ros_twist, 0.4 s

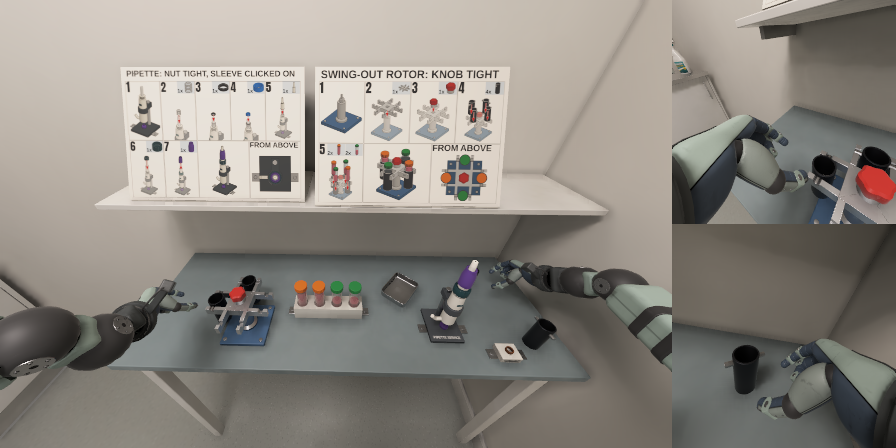R 492 -587 82, 33 47 -82, 81 -58 -1, 33, tips 12 8 104, 12 71 105, 5 36 62, -8 33 55. L 522 250 176, 47 -46 -75, -70 -72 0, 26, tips 12 -13 104, 12 -67 105, 5 -36 62, -8 -33 55. Base. Head -12 35. Camera 139 -20 612, 80 -17 -58, -21 -98 0

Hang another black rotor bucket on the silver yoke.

right_twist: {linear: {x: 0.075, y: 0.027, z: 0.058}, angular: {x: -0.04, y: 0.03, z: 0.70}}
right_gripper: {position: 0.033}
right_thumb: {thumb_x: 0.000, thumb_y: 0.000, thumb_z: 0.000}
right_index: {index_x: 0.000, index_y: 0.000, index_z: 0.000}
right_middle: {middle_x: 0.000, middle_y: 0.000, middle_z: 0.000}
right_ring: {ring_x: 0.000, ring_y: 0.000, ring_z: 0.000}
left_twist: {linear: {x: 0.001, y: -0.001, z: 0.000}, angular: {x: 0.00, y: 0.00, z: 0.00}}
left_gripper: {position: 0.026}
left_thumb: {thumb_x: 0.000, thumb_y: 0.000, thumb_z: 0.000}
left_index: {index_x: 0.000, index_y: 0.000, index_z: 0.000}
left_middle: {middle_x: 0.000, middle_y: 0.000, middle_z: 0.000}
left_ring: {ring_x: 0.000, ring_y: 0.000, ring_z: 0.000}
cmd_vel: {linear: {x: 0.000, y: 0.000}, angular: {z: 0.000}}
head: {pan: 0.00, tilt: 0.00}
